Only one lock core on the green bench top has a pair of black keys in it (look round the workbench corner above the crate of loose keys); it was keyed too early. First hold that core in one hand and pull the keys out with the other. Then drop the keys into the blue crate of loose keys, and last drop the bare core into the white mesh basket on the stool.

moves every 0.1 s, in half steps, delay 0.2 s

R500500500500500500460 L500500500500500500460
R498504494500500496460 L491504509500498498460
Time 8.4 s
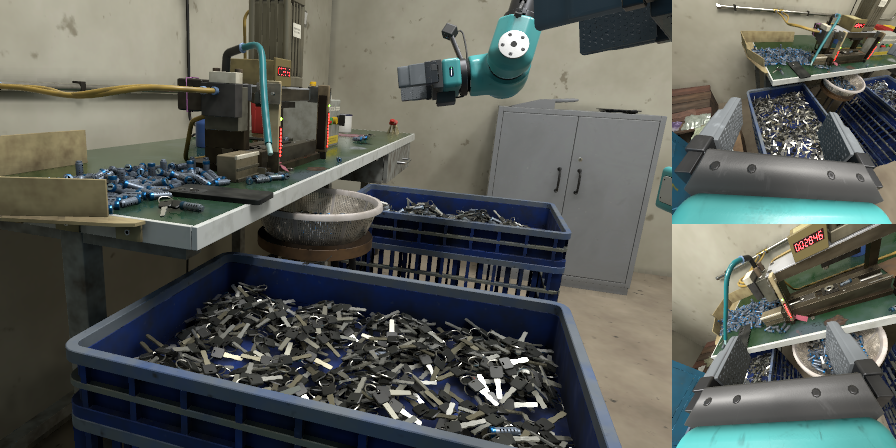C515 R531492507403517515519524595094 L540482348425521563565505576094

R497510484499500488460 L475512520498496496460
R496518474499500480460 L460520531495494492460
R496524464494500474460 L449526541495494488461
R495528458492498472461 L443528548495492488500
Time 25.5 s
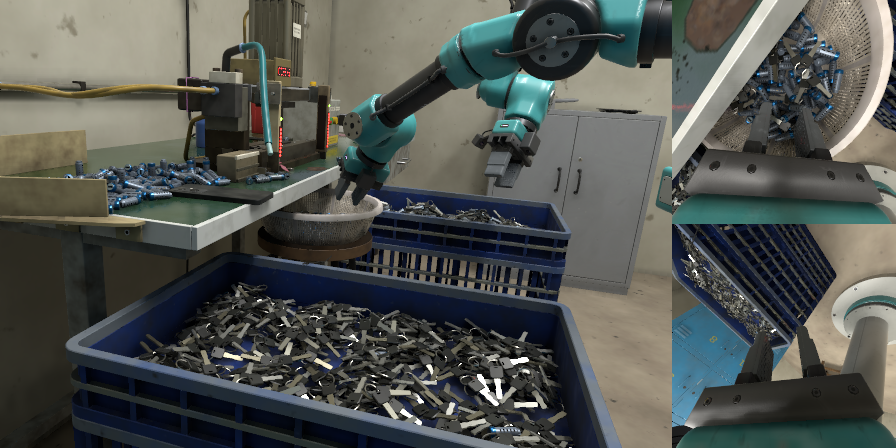C515 R583536497464583458569554548032 L509555525461584539591530527035

L508488493
L519470481498500498500
L532450468
L547440455496500496500
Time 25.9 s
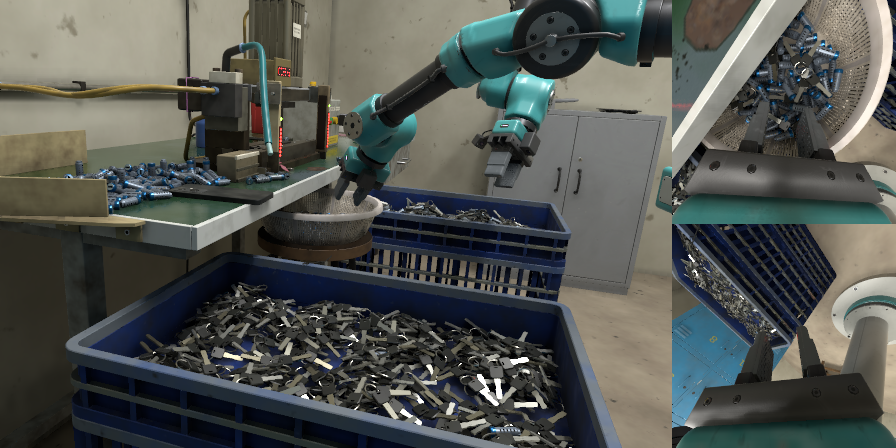C515 R583536497464583458569554548032 L510553524461584539591530527036

L555434450496500494500
L555440450
L547450455498500496500
L540460463
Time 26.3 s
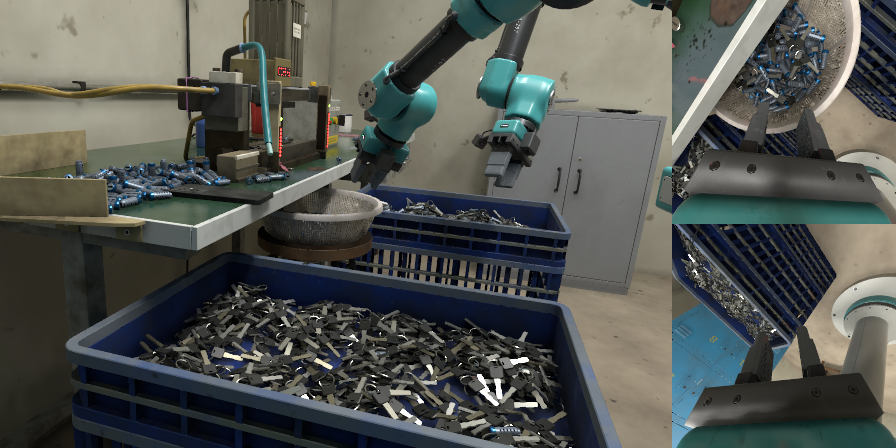C515 R583536497464583458569554548032 L519542516463585537592528527036

L527474476498500498500
L511488489498500498500
hold
hold
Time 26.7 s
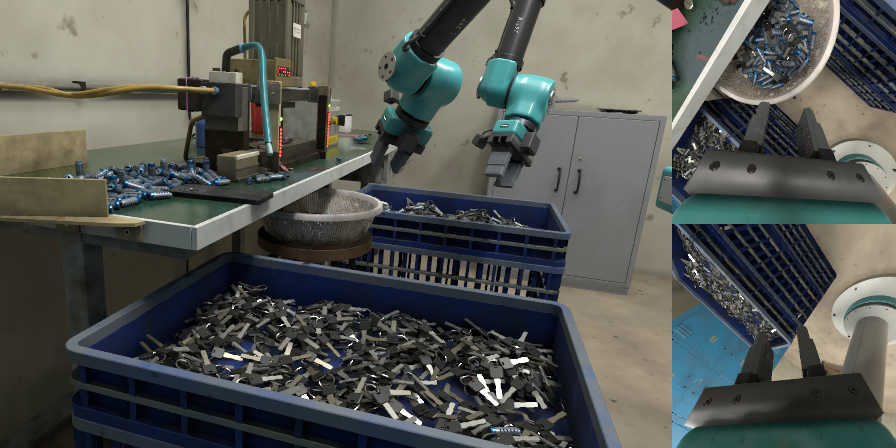C515 R583536497464583458569554548032 L527533508464586536592528526036

hold
hold
hold
hold
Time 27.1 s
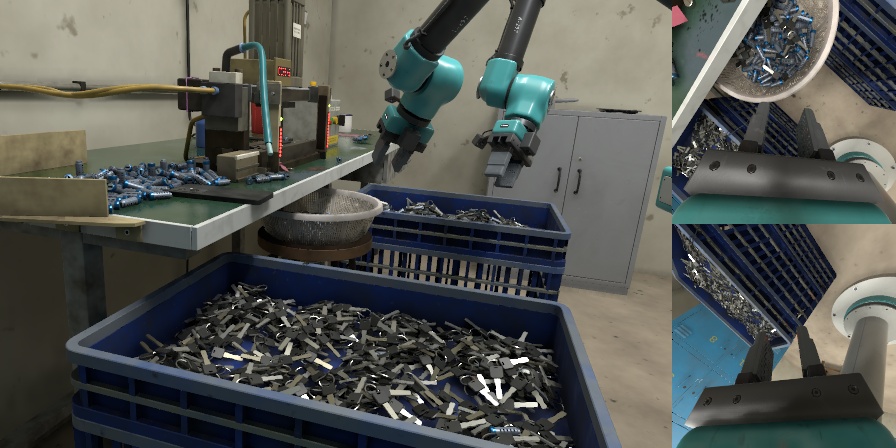C515 R583536497464583458569554548032 L528533508465587536593527526036

hold
hold
hold
hold
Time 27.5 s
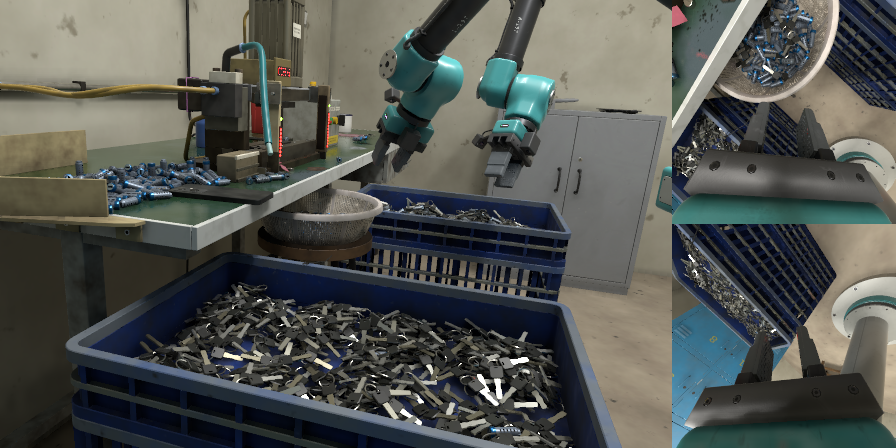C515 R583536497464583458569554548032 L527533508465587536593527526036

hold
hold
hold
hold
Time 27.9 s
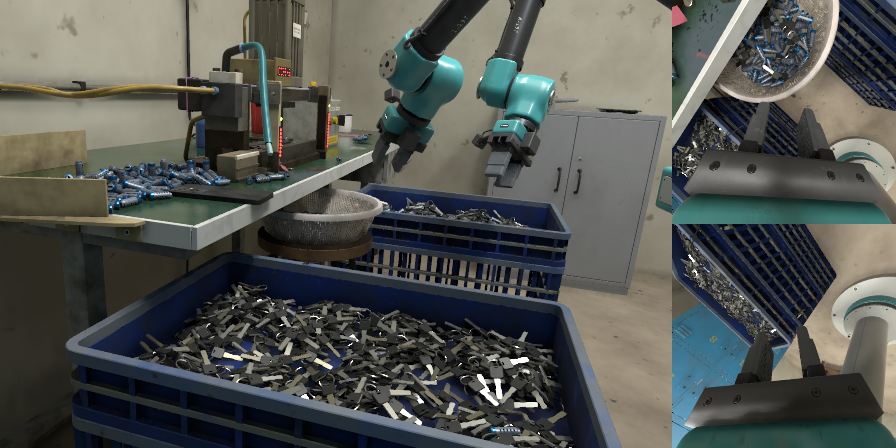C515 R583536497464583458569554548032 L527533508465587536593527526036

done
